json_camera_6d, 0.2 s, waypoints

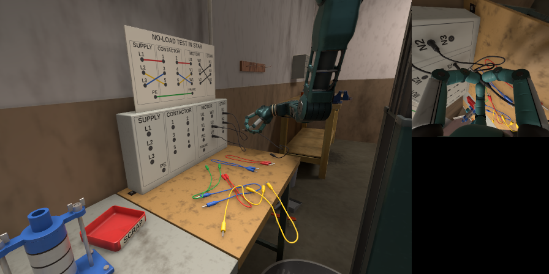R 219 -34 1014, -69 67 28, 48 71 -51, 9, tips 0 -10 135, 11 6 137, -13 8 136. Base. Camera 381, -4 -96 -27
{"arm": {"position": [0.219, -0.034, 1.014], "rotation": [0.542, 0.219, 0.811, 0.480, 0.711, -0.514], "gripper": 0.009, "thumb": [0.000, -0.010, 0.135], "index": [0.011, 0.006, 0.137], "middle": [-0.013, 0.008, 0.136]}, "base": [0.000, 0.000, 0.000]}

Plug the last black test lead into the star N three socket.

{"arm": {"position": [0.199, -0.035, 1.025], "rotation": [0.525, 0.268, 0.808, 0.457, 0.712, -0.533], "gripper": 0.000, "thumb": [0.000, -0.010, 0.135], "index": [0.003, 0.003, 0.131], "middle": [-0.005, 0.005, 0.130]}, "base": [0.000, 0.000, 0.000]}
